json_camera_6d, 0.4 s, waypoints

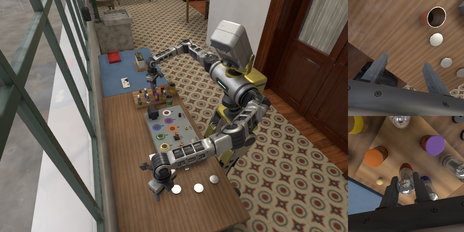R -154 -220 1581, 2 73 69, -37 64 -67, 27. L -42 318 870, 2 73 69, 66 -52 54, 68. Base. Camera 1020, -2 -73 -69
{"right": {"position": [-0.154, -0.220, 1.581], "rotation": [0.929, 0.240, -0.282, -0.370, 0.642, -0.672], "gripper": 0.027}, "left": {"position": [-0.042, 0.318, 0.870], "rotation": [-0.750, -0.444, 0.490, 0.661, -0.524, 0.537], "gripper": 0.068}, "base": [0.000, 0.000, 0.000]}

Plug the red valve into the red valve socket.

{"right": {"position": [-0.149, -0.257, 1.501], "rotation": [0.869, 0.326, -0.373, -0.495, 0.607, -0.622], "gripper": 0.000}, "left": {"position": [-0.042, 0.319, 0.870], "rotation": [-0.750, -0.445, 0.489, 0.661, -0.524, 0.537], "gripper": 0.068}, "base": [0.000, 0.000, 0.000]}
